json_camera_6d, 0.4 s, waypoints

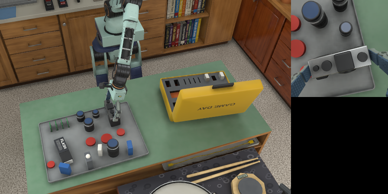R -185 72 1755, -27 71 65, -34 -70 63, 138. Base. Camera 2294, 2 -67 -74
{"arm": {"position": [-0.185, 0.072, 1.755], "rotation": [-0.902, 0.054, -0.429, -0.341, -0.699, 0.629], "gripper": 0.138}, "base": [0.000, 0.000, 0.000]}

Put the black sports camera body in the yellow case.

{"arm": {"position": [-0.184, 0.074, 1.757], "rotation": [-0.902, 0.055, -0.428, -0.341, -0.697, 0.630], "gripper": 0.124}, "base": [0.000, 0.000, 0.000]}
